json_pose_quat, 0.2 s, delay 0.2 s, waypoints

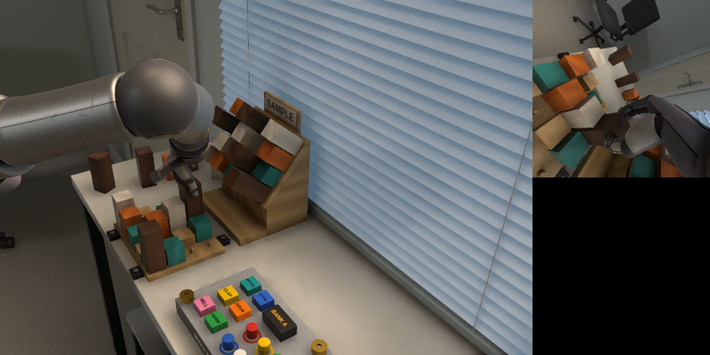R 419 -47 832, 24 -1 -97, 2 100 0, 31, tips 12 17 104, 20 61 106, 5 61 105, -8 37 47. Base. Camera 53 -878 1390, 48 71 -51, 83 -56 0
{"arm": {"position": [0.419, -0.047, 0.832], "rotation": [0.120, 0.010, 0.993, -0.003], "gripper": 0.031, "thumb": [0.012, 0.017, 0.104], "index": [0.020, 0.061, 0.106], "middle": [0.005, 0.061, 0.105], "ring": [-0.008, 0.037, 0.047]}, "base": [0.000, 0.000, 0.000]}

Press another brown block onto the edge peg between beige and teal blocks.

{"arm": {"rotation": [0.119, 0.014, 0.993, 0.001], "gripper": 0.017, "thumb": [0.014, 0.033, 0.101], "index": [0.019, 0.054, 0.104], "middle": [0.005, 0.053, 0.103], "ring": [-0.008, 0.036, 0.047]}, "base": [0.000, -0.001, 0.000]}
